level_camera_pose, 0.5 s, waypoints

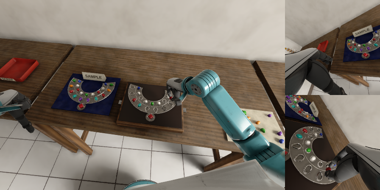R 133 512 376, 0 100 1, -42 -1 91, 3, tips 15 33 124, 16 59 126, 7 44 72. L -371 394 218, -1 100 1, 53 2 -85, 96, tips 15 12 123, 21 -106 124, 4 -106 125. Base. Head -12 53. Camera 594, 0 80 60, 100 0 0
R533628344500600501458499591003t500500500i500500500m500500500 L407599304499600501553502415096t500500500i500500500m500500500 B500500500 E500500

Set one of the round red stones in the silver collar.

R527631346499600502447498585000t500502499i500498499
